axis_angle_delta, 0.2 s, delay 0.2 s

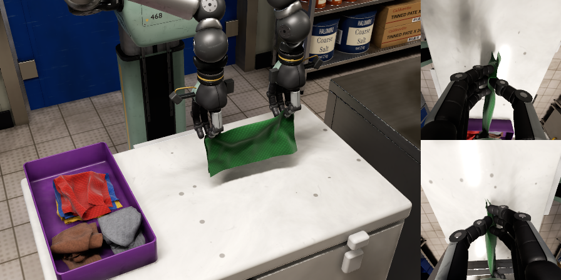R 566 -89 1033, -1 0 -100, -100 0 1, 0, tips 0 -6 143, 23 3 145, 0 12 147, -23 3 145. L 571 121 1035, 0 1 -100, 100 -1 0, 0, tips 0 6 143, 23 -4 145, 0 -11 147, -23 -5 144. Base. Camera 1491 -527 1780, -72 34 -60, 43 90 0

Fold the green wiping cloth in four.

right position: 0.0 0.1 -0.1; rotation: -1.00 0.07 0.02 0.1; thumb: 0.0 0.6 -0.3; index: 0.0 0.0 0.0; middle: 0.0 -0.9 -0.3; ring: 0.0 0.0 0.0
left position: 0.0 0.1 -0.1; rotation: -0.44 -0.84 0.32 0.1; thumb: 0.0 -0.5 -0.2; index: 0.0 0.0 0.0; middle: 0.0 0.8 -0.3; ring: 0.0 0.0 0.0
base: 0.0 0.0 0.0
